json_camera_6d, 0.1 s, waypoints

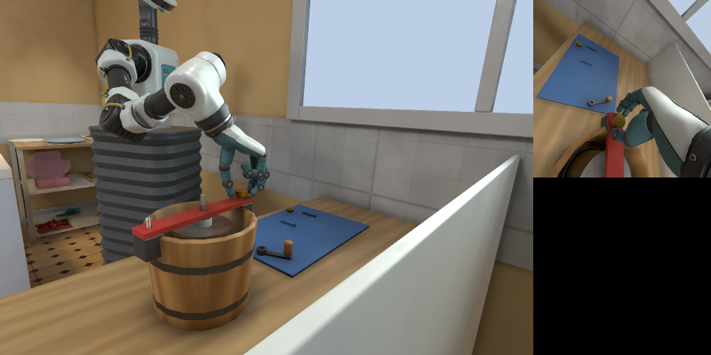R -51 24 605, -4 97 23, 86 -8 50, 31, tips 15 24 124, 24 70 125, 6 70 126, -10 41 66, -21 39 60. Base. Camera 366, 4 -97 -23
{"arm": {"position": [-0.051, 0.024, 0.605], "rotation": [-0.501, -0.225, 0.836, 0.864, -0.081, 0.497], "gripper": 0.031, "thumb": [0.015, 0.024, 0.124], "index": [0.024, 0.070, 0.125], "middle": [0.006, 0.070, 0.126], "ring": [-0.010, 0.041, 0.066], "little": [-0.021, 0.039, 0.060]}, "base": [0.000, 0.000, 0.000]}

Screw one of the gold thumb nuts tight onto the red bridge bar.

{"arm": {"position": [-0.051, 0.025, 0.605], "rotation": [-0.490, -0.226, 0.842, 0.871, -0.075, 0.486], "gripper": 0.024, "thumb": [0.015, 0.029, 0.124], "index": [0.024, 0.065, 0.125], "middle": [0.006, 0.064, 0.125], "ring": [-0.010, 0.041, 0.065], "little": [-0.021, 0.039, 0.059]}, "base": [0.000, 0.000, 0.000]}
